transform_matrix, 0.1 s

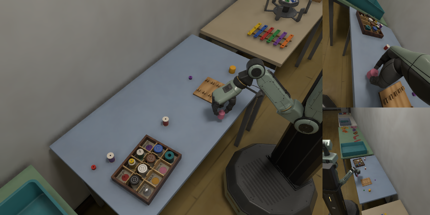R 365 -221 71, -1 0 -100, 97 -24 -1, 14, tips 20 31 148, 21 77 150, 8 52 85, -13 48 75. Base. Camera 916 355 1025, -25 -59 -77, -90 43 -4
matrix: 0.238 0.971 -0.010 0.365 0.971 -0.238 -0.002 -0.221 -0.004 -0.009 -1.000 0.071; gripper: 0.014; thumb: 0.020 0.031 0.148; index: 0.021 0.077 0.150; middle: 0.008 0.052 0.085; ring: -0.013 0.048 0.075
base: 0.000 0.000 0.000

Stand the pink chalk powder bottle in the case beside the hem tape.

matrix: 0.237 0.971 -0.006 0.415 0.971 -0.237 0.000 -0.206 -0.001 -0.006 -1.000 0.079; gripper: 0.001; thumb: 0.021 0.041 0.146; index: 0.022 0.067 0.147; middle: 0.008 0.052 0.082; ring: -0.013 0.048 0.073
base: 0.000 0.000 0.001
